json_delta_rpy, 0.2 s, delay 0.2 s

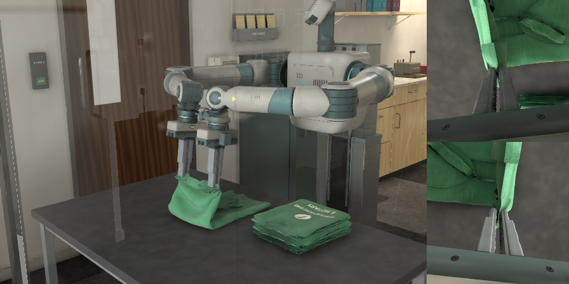R 697 -56 140, 14 1 -99, 99 4 14, 7. L 689 87 137, 13 0 -99, -99 -4 -13, 6. Base. Camera 1604 1191 610, -62 -75 -23, -77 64 -2

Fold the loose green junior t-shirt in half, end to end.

{"right": {"position": {"x": 5.9, "y": -3.6, "z": -0.2}, "rotation": {"roll": 0.0, "pitch": 0.1, "yaw": -0.5}, "grip": 0.04}, "left": {"position": {"x": 7.4, "y": -3.1, "z": -0.2}, "rotation": {"roll": -0.1, "pitch": -0.1, "yaw": -0.6}, "grip": 0.06}, "base": {"forward": -5.9, "left": -3.1, "turn_left": 0.5}}
